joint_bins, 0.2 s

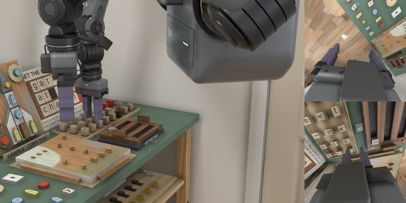R joints -29 121 -36 118 -19 0 -112, 235 -533 75, 0 0 -100, -75 67 0, 30. L joints 138 -7 -122 119 -35 26 -146, 318 -46 268, 0 0 -100, 0 -100 0, 94. Torso joints 591. Base. Camera 319 927 587, -18 -94 -31, -98 19 0

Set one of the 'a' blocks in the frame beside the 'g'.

120 122 143 116 120 133 130 82 128 128 128 128 128 128 128 255 128 128 128 128
